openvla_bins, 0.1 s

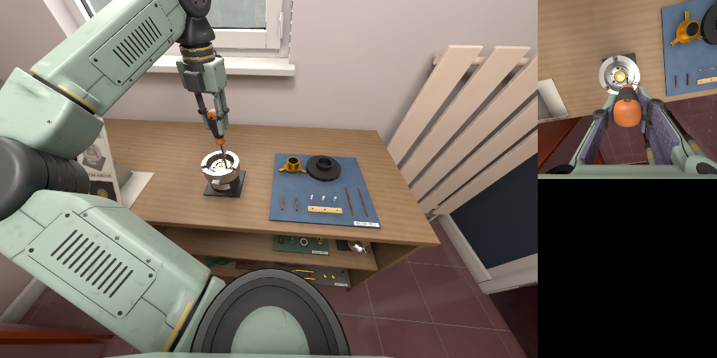R -142 -147 477, 0 66 75, 96 21 -18, 31. Base. Camera 521, 0 -67 -74

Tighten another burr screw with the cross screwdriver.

128 128 128 128 159 162 46 128 128 128
